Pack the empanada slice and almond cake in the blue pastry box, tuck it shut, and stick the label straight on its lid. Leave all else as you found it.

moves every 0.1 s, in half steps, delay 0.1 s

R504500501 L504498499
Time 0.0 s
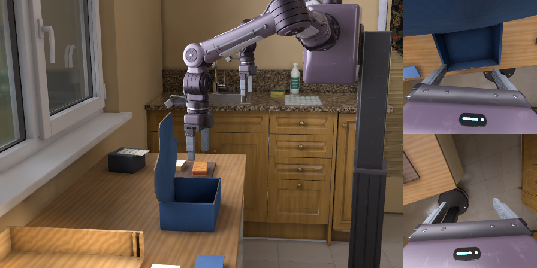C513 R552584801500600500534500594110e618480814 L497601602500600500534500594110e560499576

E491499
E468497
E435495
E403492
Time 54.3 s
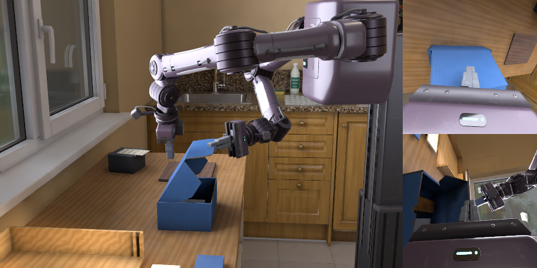C513 R506595601420507441492400500002e555549702 L477602601504594534510466594000e521519521

R502516498503500534500e519546474 L529512494
R500516498503500534500e519544474 L518506496
R498516498503500534500e521544471 L506502499
R496514499503500536500e520544467
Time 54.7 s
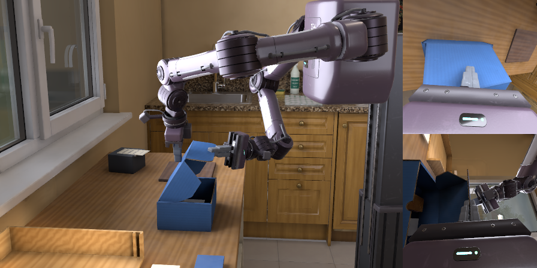C513 R506599601421486441518402498002e560559696 L482605602503594534510466593000e522521519

R496514499503500534500e519542465
R496510499502500530500e520536469
R498508498503502524513e519528474
R500504500503502514500e511516483
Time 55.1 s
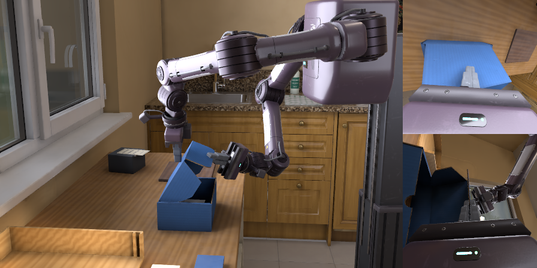C513 R504602601427469440542409496002e565568689 L482605602503594534510466593000e522521519

hold
hold
R502500498
R502500498500500500500
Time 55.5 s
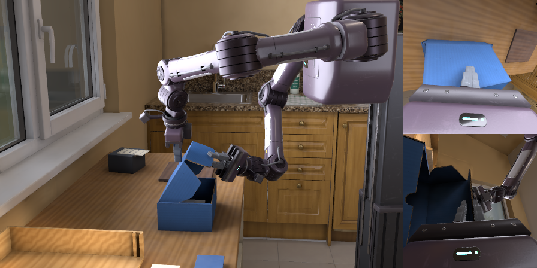C513 R504603601428465440547412495015e566570687 L482605602503594534510466593000e522521519

R502502498500500498509
R500508498500500492500e509502504 L505500497
R500516498498500482510e519500512 L507500496
R502524500499500474500 L512502498
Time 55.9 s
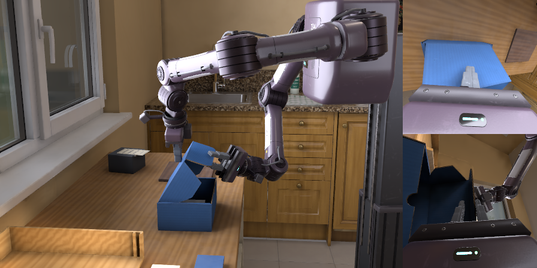C513 R504604601427467440545411495025e567570688 L482605602503594534510466593000e522522519

R504530499497500468503 L514504497
R504530499497500464500 L514506497
R506530499498502462500 L514506497
R508530498498502462500 L512508498
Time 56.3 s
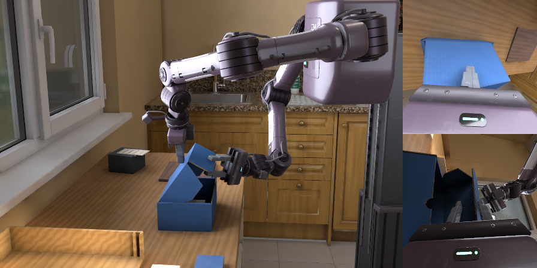C513 R505610601422482441523403498039e570568692 L484606601503594534510466593000e522522518

R508528498496500462500 L512508498
R510526498496500462500 L512508498
R510524498498500462500 L512506498
R510522498498500464500 L512506498
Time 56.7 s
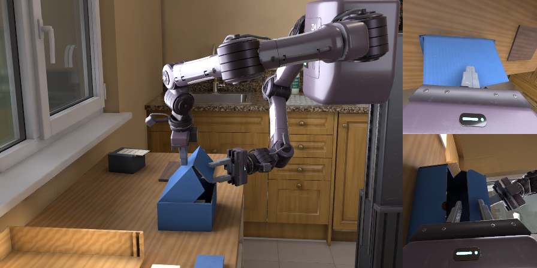C513 R506616601419504441495400501039e571564696 L487608601503594534510466593000e523524517

R508520498497500464500 L514508497
R506516499496500462500 L514506497
R504512499498500462500e484470520 L512506498
R504512499498500464500e483470518 L509506496
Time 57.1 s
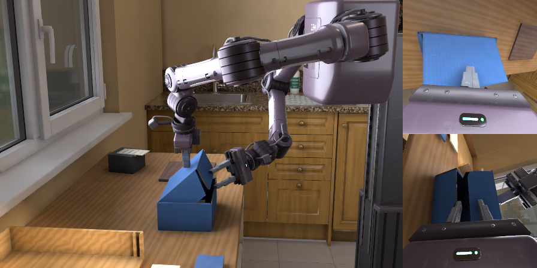C513 R508620600424524440467406503038e571559701 L489609601503594534510466593000e523525515

R504514499497500464500e487472515 L509506496
R504516499497502464500 L514510497
R506518499497502464500 L516514497
R506520499498500470500 L516516497
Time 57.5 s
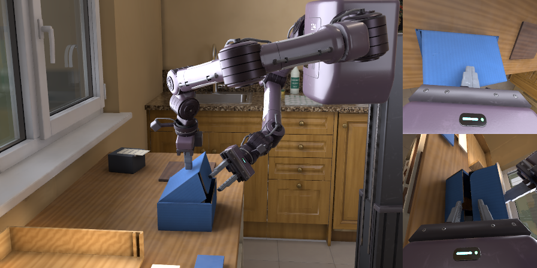C513 R510624600433543440443418506038e568553705 L490611601503594534510466593000e524526515

R508520498499500476500 L516516497
R510520498498500482503 L516518497
R516518497499500488503 L518520496
R522502495501502494503 L516518497
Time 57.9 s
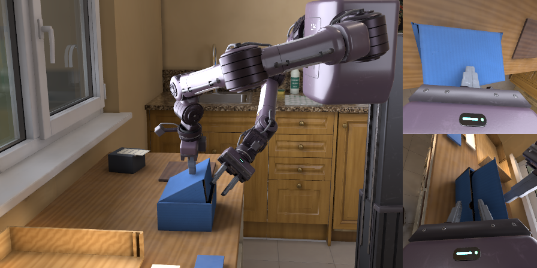C513 R512628600443554438428431507038e567551706 L493615601503594534510466593000e524528514

R527484494500502498503 L514516497
R528474496 L511514496
R528476496 L507510496
R517484494 L505506497
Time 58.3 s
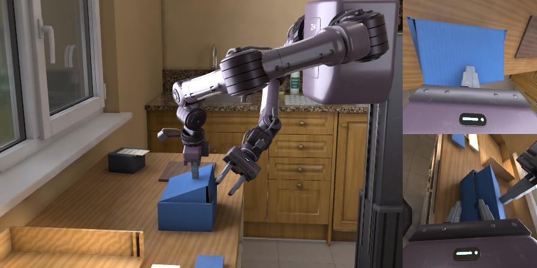C513 R517627600444556439426433508041e569550707 L495618601503594534510465593000e525530513

R507494496
hold
hold
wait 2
R503492514 L503514495500498500500
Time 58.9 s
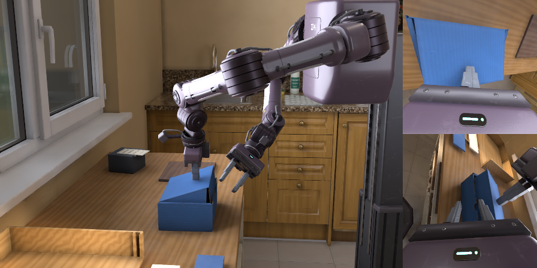C513 R519625599444556439426433508041e570550708 L495619600503594534510465593000e525530513

R505482532 L503526493
R505470554 L501528494
R503462575 L501524496
R494466589502504502500 L502522498
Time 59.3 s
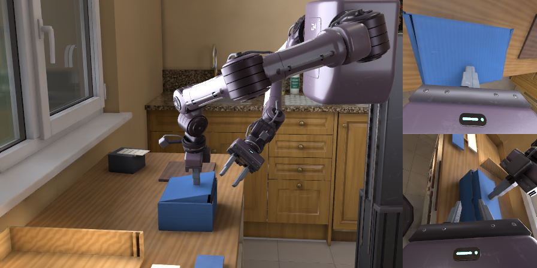C513 R520621607443556439426433508041e573543712 L496623600504594535509465593000e526533514

R479474596505508505500 L502518498
R463484596510516508500 L502512498e497498507
R449494597513522512500 L502512498
R442500596513522514500
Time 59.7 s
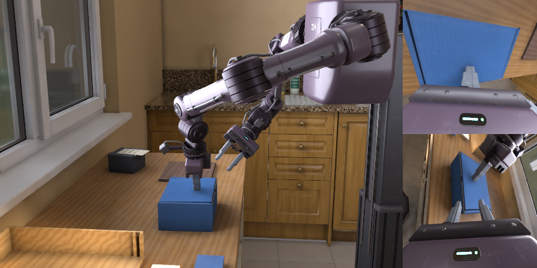C513 R515615628438556446429430510041e580527719 L496627600503594534509465593000e526534514

R442502594515522511497 L500500498
R442502594515524511500 L502482498
R442502596515524513500 L498464498
R446502595515522511500 L485452495
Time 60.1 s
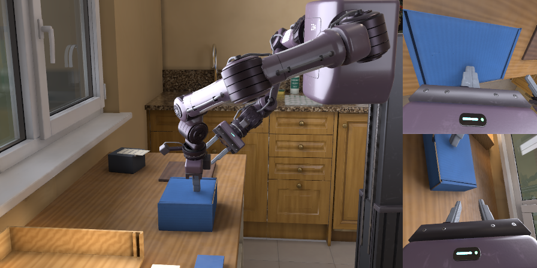C513 R502616650425555463437423514039e582523720 L496627600503594534509466593000e526534514

R446500595515524511500 L470448492500500500500
R444500595515524513500 L442454488
R444502595515524511500 L419466486
R444500595513522512500 L413476484
